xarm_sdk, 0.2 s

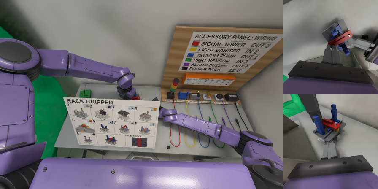R 454 15 871, 47 77 -42, 85 -52 0, 0. L 468 94 928, 0 0 -100, -50 -86 0, 6. Base. Head 1 58. Camera 118 2 1538, 54 1 -84, 3 -100 0
right.set_servo_cartesian([454.0, 15.4, 870.5, 179.5, -65.2, 59.0])
right.set_gripper_position(0)
left.set_servo_cartesian([468.0, 93.5, 927.7, -179.9, 0.0, -30.3])
left.set_gripper_position(50)
base.move(0.0, 0.0, 0.0)
head.move(1.5, 57.5)

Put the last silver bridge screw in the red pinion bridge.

right.set_servo_cartesian([454.0, 14.4, 866.5, 179.8, -64.5, 58.7])
right.set_gripper_position(4)
left.set_servo_cartesian([472.0, 97.6, 926.5, -179.9, 0.0, -63.3])
left.set_gripper_position(0)
